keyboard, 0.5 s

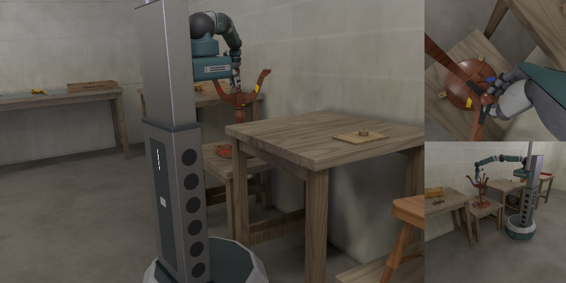R 134 203 1962, 28 81 -51, -36 58 73, 22, tips 15 30 124, 25 65 126, 7 69 125. Base. Camera 1154, -2 26 97, 100 6 0

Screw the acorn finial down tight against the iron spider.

> d5 s1 k1 e64 j2 x15 thumb 0 1 -1
